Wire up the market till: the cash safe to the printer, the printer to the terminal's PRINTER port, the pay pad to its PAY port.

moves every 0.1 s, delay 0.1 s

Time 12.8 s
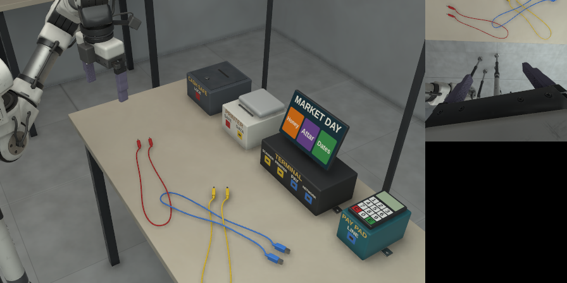C539 R436653487500600500572500431110e400639557

hold
B503502495
B511507481
B522514463
B531519447
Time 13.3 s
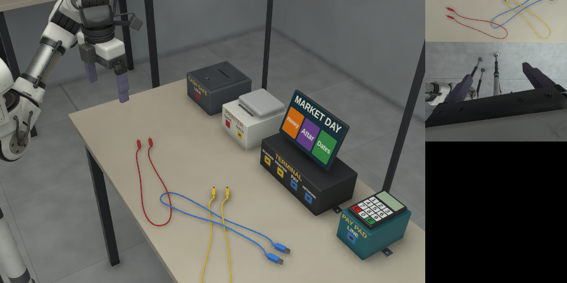C539 R438653486500600500569500428110e402639557

B536522440
B536521440
B531519448
B523514461
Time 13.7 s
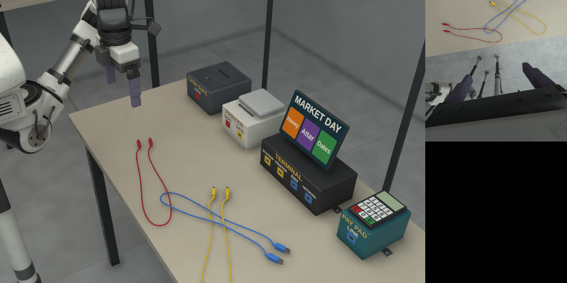C539 R447653483500600500556500417110e423639558

B512507480
hold
hold
hold
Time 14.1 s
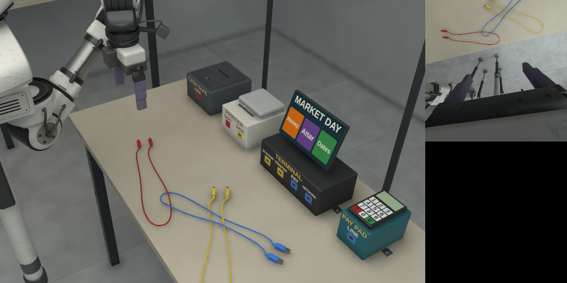C539 R450653482499600500552500414110e433639557

hold
hold
hold
R499508508500497500460
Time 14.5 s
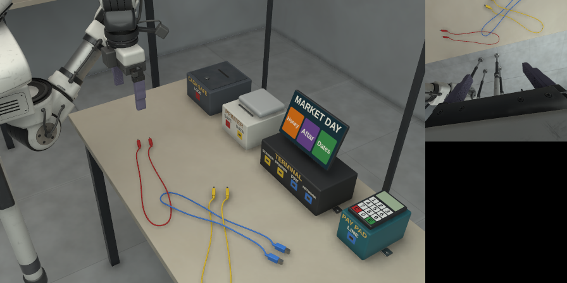C539 R450653481500600500552500415110e432639557

R499517517500493499460
R500529530501488498460
R499538538502485498500
R499544544502482499460
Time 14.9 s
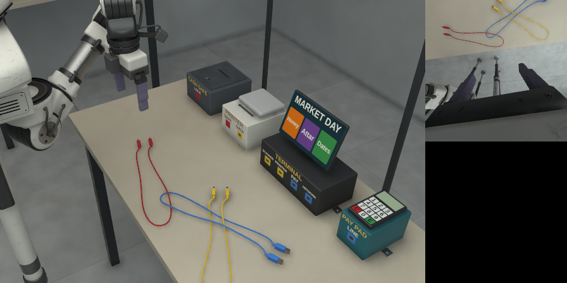C539 R450662490501600501562500422088e429643564

R498545547502481499460e456523539
R498546547502481498460e445517535
R498546547502481498471e445518530
R498546547502481498500e442514523
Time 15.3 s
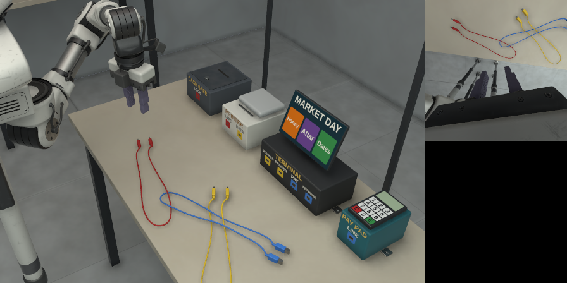C539 R449682510503600504581500441030e411653580

R498546548502481499500e445515518
R497546548503481499500e452520515
R498546547503481499500e451512509
R498546548503481499500e453507503
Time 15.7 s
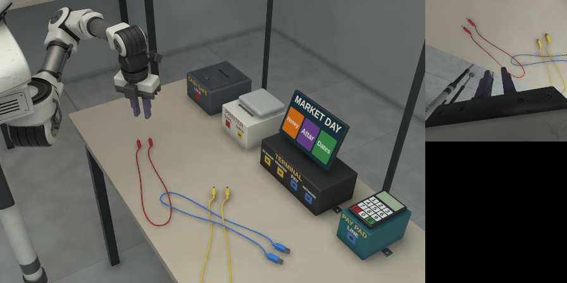C539 R448701529503600508594500466023e389661589

R497546548503481499500e460513503
R498546548503481499500
R498546548503481499500
R498546547503481500500
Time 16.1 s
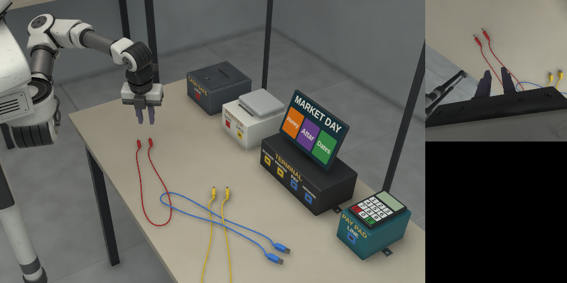C539 R446719547501599512599500490023e372667591

R498546546503481500500
R499545543503483500500
R499543537503486500500
R499535523502491500500
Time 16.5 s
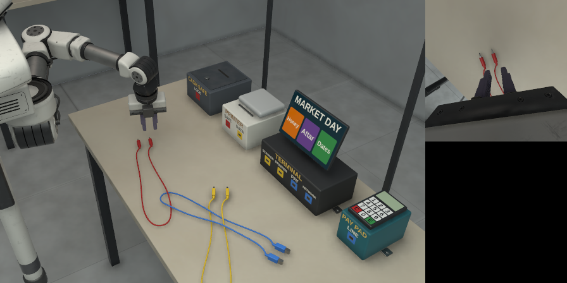C539 R445740568497599516598500519023e364675592

R500526510
R501513502
hold
R501500500
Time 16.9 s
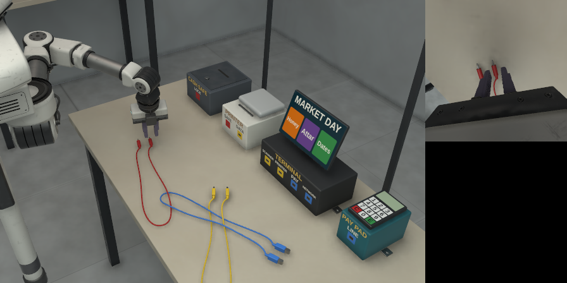C539 R445750572496598517597500524023e363680592

hold
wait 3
R498508498
R496517497
R497520497
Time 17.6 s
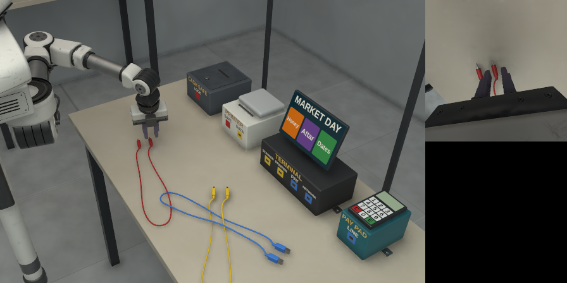C539 R445751572496598517597500524023e363681592

R499516499
R500509499
hold
hold
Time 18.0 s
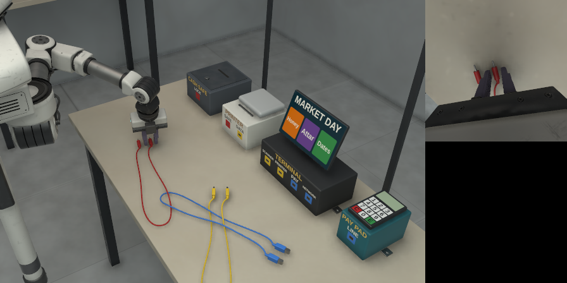C539 R444757571496598517597500524022e364684592

R500501500500500500478
hold
hold
hold
hold
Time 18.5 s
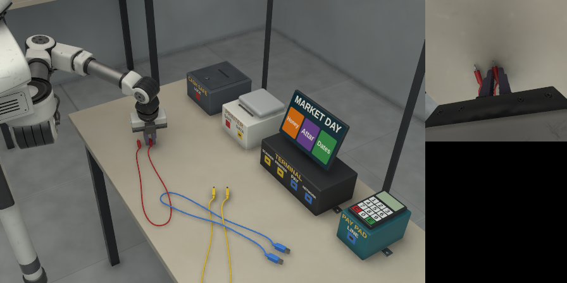C539 R444757571495598517597500524011e364684592

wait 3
R501491500
R502479501500501499500
R507469508500508500500e499486498
R514466516500516500500e501486498
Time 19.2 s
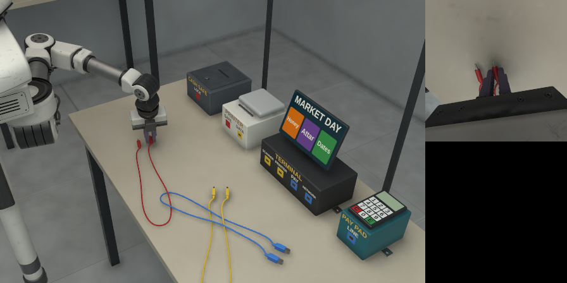C539 R444753571496598517597500523011e363682592

R521475524500523500500e505492499
R524487529501527500500e505499501
R526493531501529500500
R527494531501530500500
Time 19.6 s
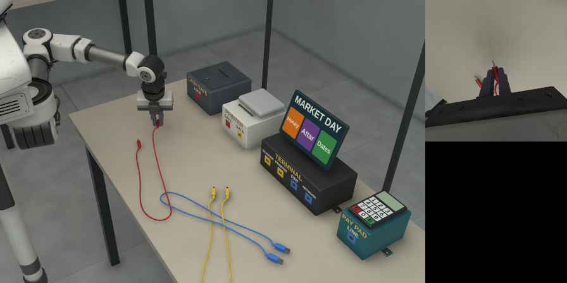C539 R452743580501598517600500494011e364678592

R528494530501530500500
R528495530501530499500
R528497531501530499500
R529499531501530500500
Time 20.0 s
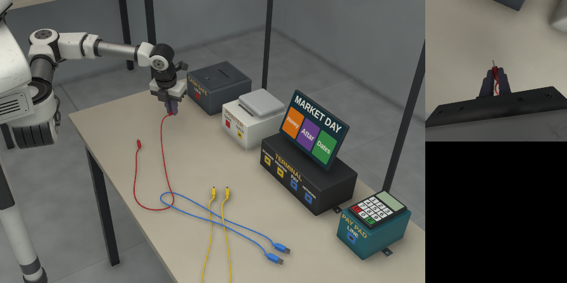C539 R463741593508598516588500452011e369679593

R529501530501528500500
R526502527501525500500
R520502521500520499500
R514502515500514499500
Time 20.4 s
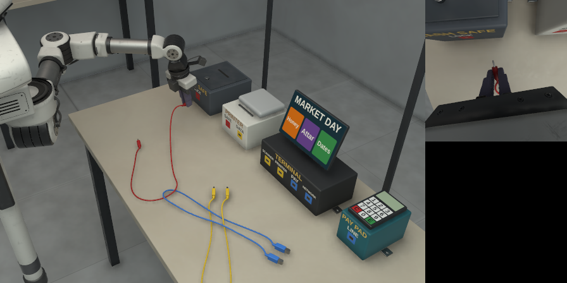C539 R475741606514598511562500422011e377682594

R507501508
R503500502501502500500
hold
hold
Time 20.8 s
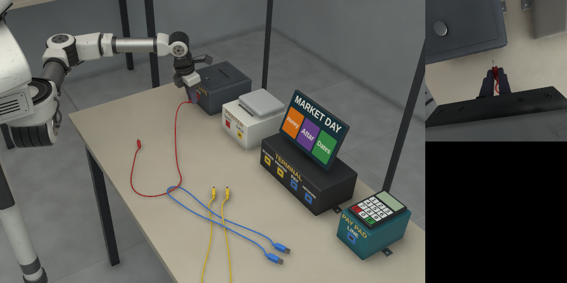C539 R478742610516598509552500415011e380684594

hold
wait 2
R496505508
R493510518
R489515527
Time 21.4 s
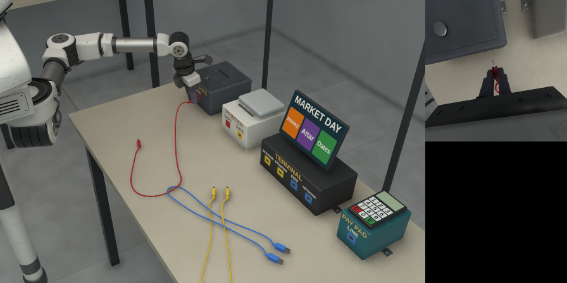C539 R478742610516598510552500414011e380684594

R489517531
R495513526
R504506518500500499500
R510502511
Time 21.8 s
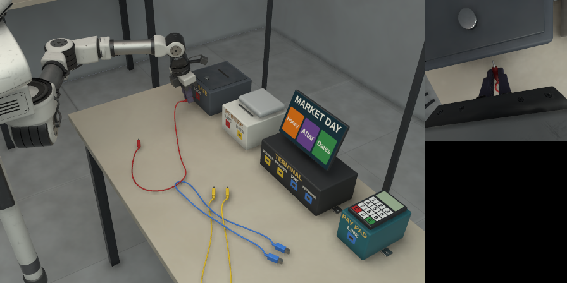C539 R474748622516598509552500414011e378688594

R511501507
R513500507
R514500508
R511500507
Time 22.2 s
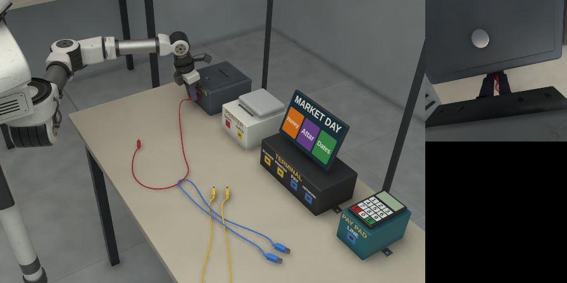C539 R478749625516598509552499414011e383688594

hold
R508501505
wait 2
R503501502
R499501499
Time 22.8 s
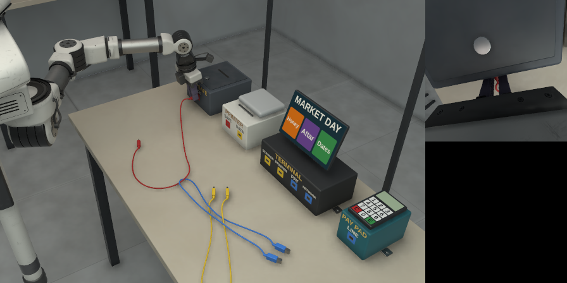C539 R479749626514599508552499414011e385688594

R498501499
hold
hold
R499500499500500501519
hold
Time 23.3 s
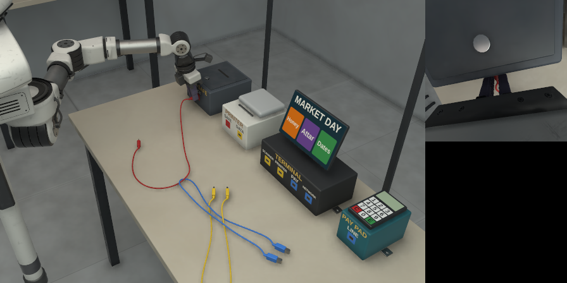C539 R479749626517598510552499414011e383688594

hold
R499500499
hold
hold
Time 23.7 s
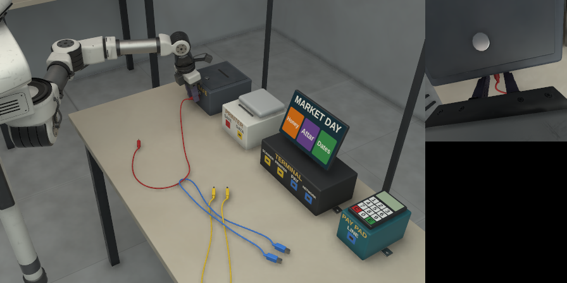C539 R478749626516598510552500414030e383688594

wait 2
R497490498
R493480496
R484470491
R477467487
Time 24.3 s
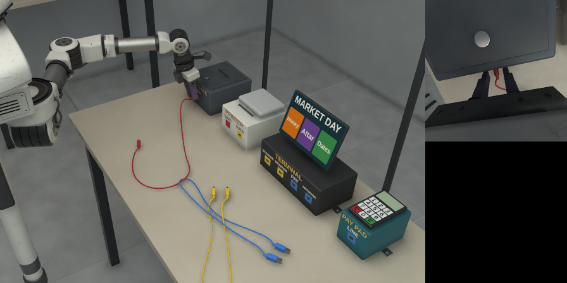C539 R477745625516598510552500414030e381686594

R477475486e475491498
R481486488e480497498
R490496493e489500499
Re496498499
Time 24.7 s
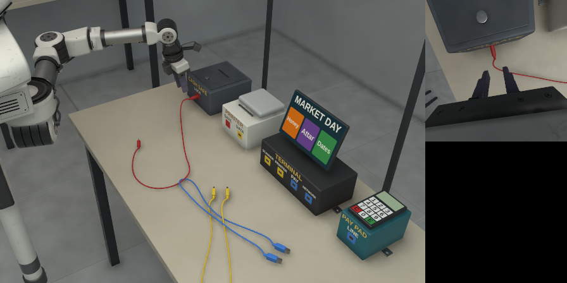C539 R468735619516598510552500414030e372682593

hold
hold
B500499500
B499495500
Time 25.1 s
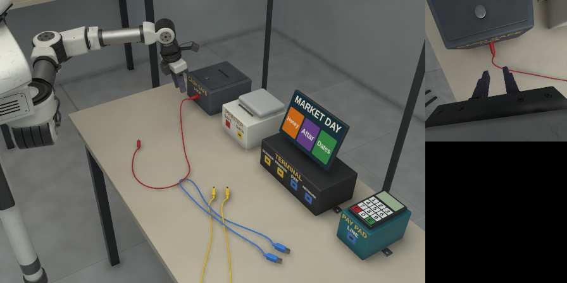C539 R467734619516598509552500414030e371681593

R500500500 B499487501
B498477501
B498469501
B498465501
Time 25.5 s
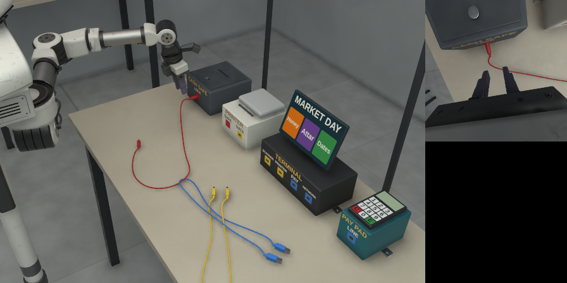C539 R469734615516598509552500415030e373681589

B498464501
B498467501
B498472501
B499480501
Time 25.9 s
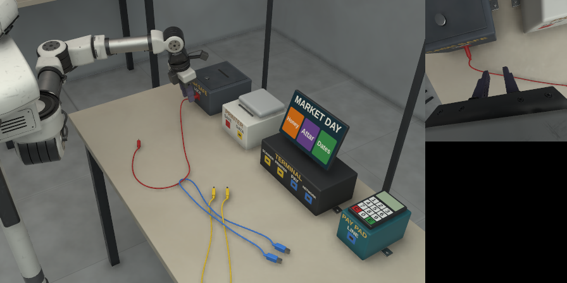C539 R476734602516598510552500415030e379681576

B499489500
hold
hold
hold
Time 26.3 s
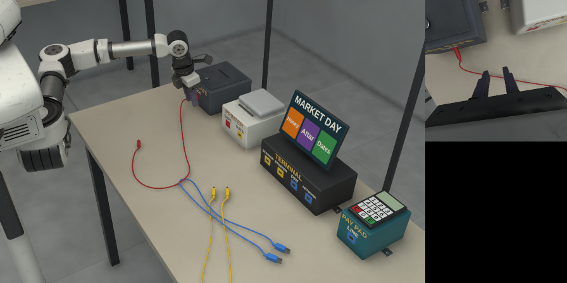C539 R478734597516598510552500415030e382681571

hold
hold
R493501496500495500493
R485503491500489500500
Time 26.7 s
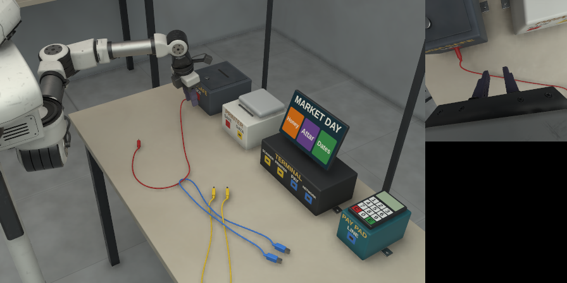C539 R478734597516598510552500415030e381681571

R476504484500482500500
R469506479499476500500
R463507475499472500500
R460507474499471501500
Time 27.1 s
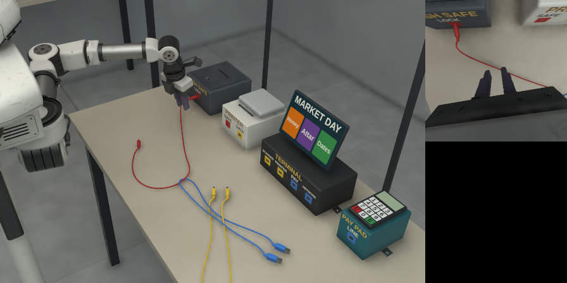C539 R469736591513598513571500430023e373679569

R460507473499470501500
R460508473499469500500
R459508473499469500500
R460508473499470501500
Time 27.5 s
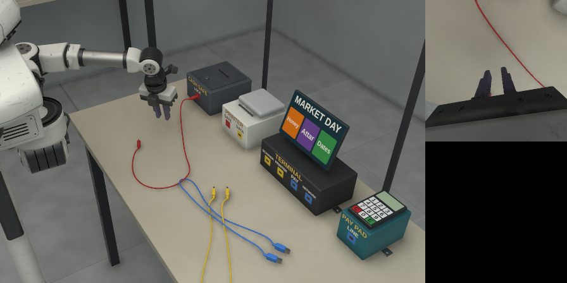C539 R452739580507598517594500466023e359677565

R462511475499472501500e475503488
R467515478499475500500e478507489
R479518486499484500500e485506493
R491519493499493500500e495507498
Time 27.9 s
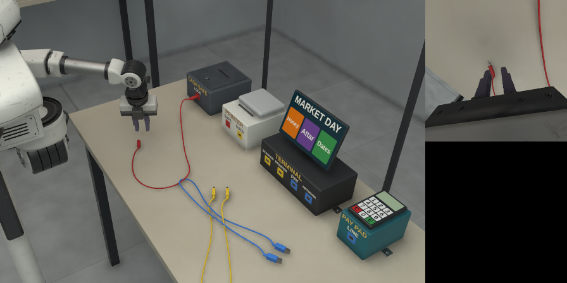C539 R437744569499598518600500506023e348677559

R498513498
hold
hold
R500500500
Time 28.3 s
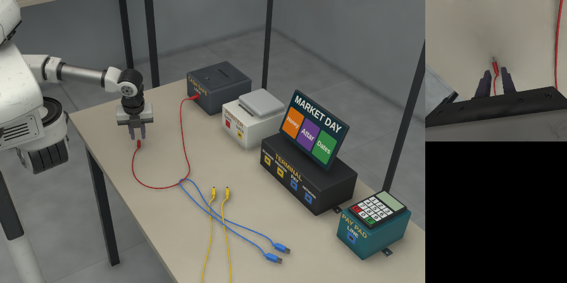C539 R434749568498599517599500513023e346679559

hold
hold
R500500500500499500500
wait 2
R499509501
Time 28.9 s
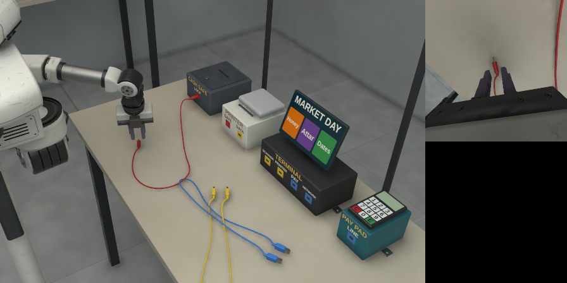C539 R434749568498599517599500513023e347679559

R499519502
R499522502
R500518501
R500510500
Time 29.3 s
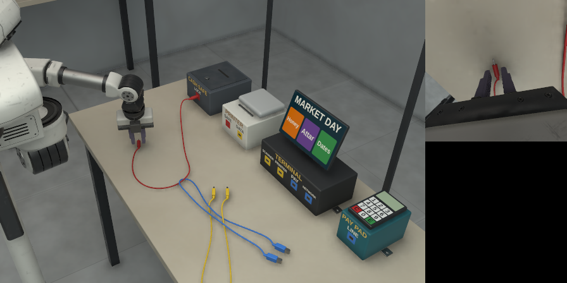C539 R434754568498599517599500513023e347682559

hold
R500501500500499500477
hold
R500501500500500500500
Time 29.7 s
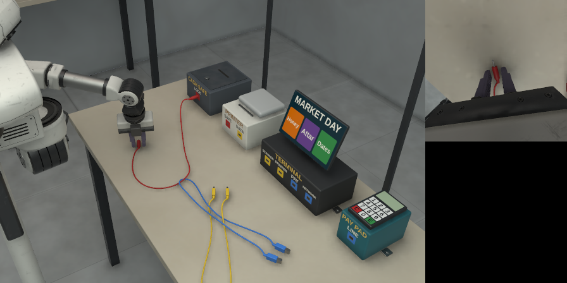C539 R434757568498598517599500514023e347683560

hold
hold
hold
R501491500
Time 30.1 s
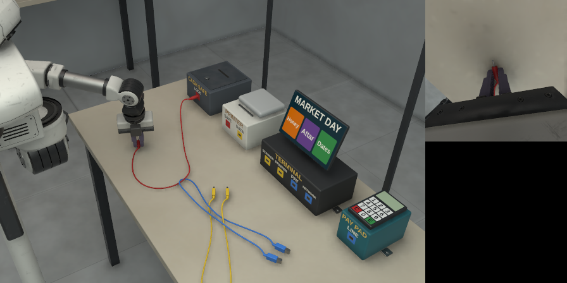C539 R434757568497598517599500514010e347683560

R502481501500501500500
R509470505500506500500
R518465510500512500500
R529471516500519500500
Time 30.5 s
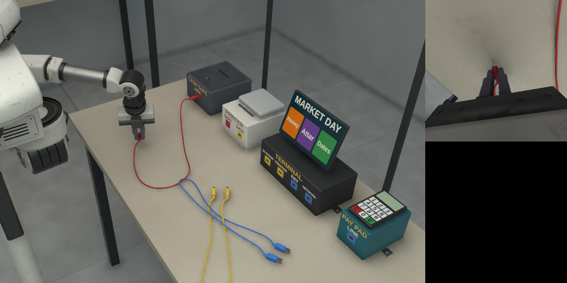C539 R436748570499598517600500508010e347679560

R536482520500525500500e527500513
R540489522501528500500
R541491523501528500500
R541491523501528499500
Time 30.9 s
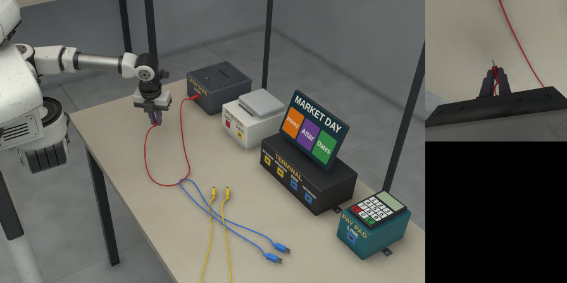C539 R449741577504599517597500477010e358677564

R542491522500528499500
R542493523500528500500
R543495523501528500500
R541498523501526500500
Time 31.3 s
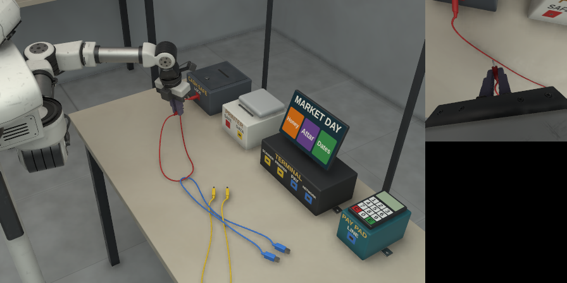C539 R469737588511599513577500437010e372678569

R537499521501523499500
R528501516501517499500
R519501510501511500500
R509500505500506500500
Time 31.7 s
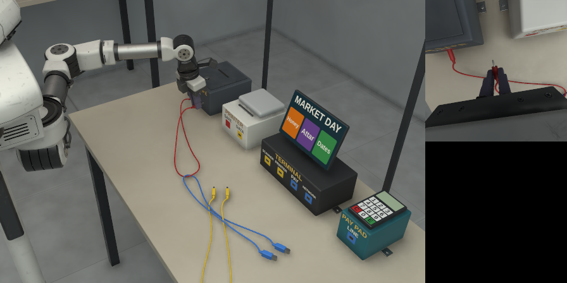C539 R483737596514598509555500417010e386681571

R503500502
hold
hold
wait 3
R505504493
